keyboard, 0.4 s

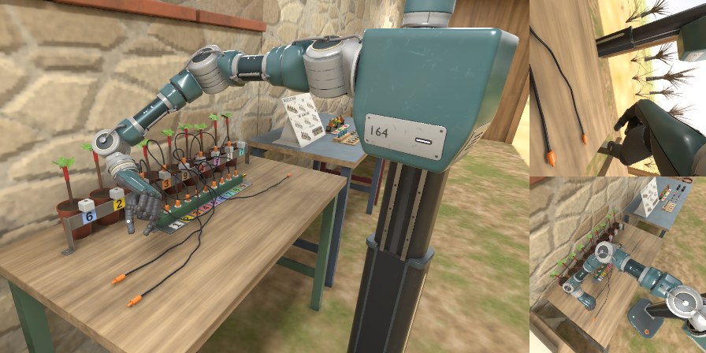R -273 411 658, -5 80 -60, 99 -2 -11, 10, tips 15 29 124, 15 64 125, 6 44 74, -10 40 66, -22 39 59. Base. Camera 558, 2 37 93, 100 -6 0

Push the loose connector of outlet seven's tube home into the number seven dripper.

> d9 f35 s58 k12 e17 j4
